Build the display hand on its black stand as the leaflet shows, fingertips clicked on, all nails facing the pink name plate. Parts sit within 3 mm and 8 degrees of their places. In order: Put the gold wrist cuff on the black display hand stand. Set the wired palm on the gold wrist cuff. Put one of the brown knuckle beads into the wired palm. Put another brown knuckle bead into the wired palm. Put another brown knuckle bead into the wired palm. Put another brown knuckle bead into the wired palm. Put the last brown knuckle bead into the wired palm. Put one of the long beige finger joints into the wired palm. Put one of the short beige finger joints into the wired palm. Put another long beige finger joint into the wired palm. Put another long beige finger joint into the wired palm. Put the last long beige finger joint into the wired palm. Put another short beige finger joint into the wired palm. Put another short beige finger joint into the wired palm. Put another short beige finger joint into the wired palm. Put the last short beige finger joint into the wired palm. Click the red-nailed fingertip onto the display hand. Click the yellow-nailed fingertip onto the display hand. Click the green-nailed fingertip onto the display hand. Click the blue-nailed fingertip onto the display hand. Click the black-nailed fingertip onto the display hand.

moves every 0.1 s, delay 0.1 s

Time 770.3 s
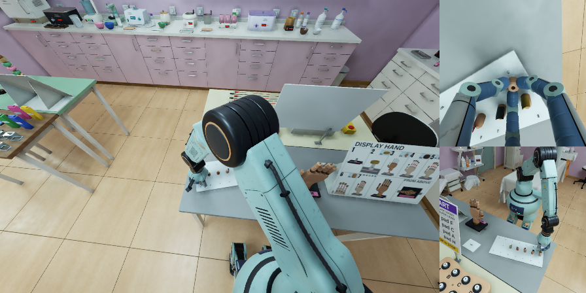C553 R474678329500600500437500578012t500486646i513507646m488507646e508544295

R509481500i489494494
R519477499500499499500
R533474500
R543476499500498500500
R549476499500498500500
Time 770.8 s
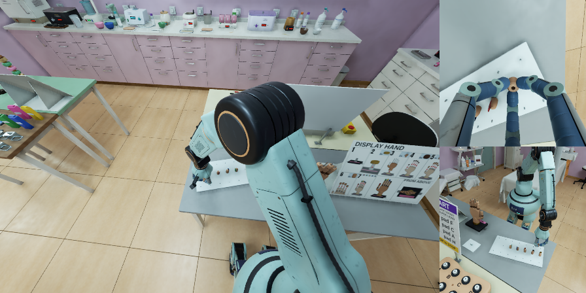C553 R480669329500600500436500577012t500486646i513507646m488507646e515535292

R550477499500497500500
R550476499500497499500
R550476498499497499500
R549477499499497499500
R550476499500497499500
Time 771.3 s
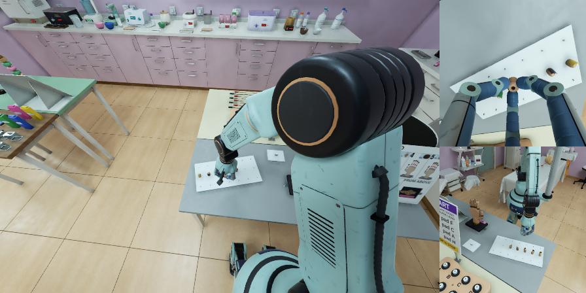C553 R509655328500600500432499574012t500486646i513507646m488507646e533521285

R549477499500497499500
R549477499499497499500
R550476499499497499500
R550476499500496499500
R550476499500496499500
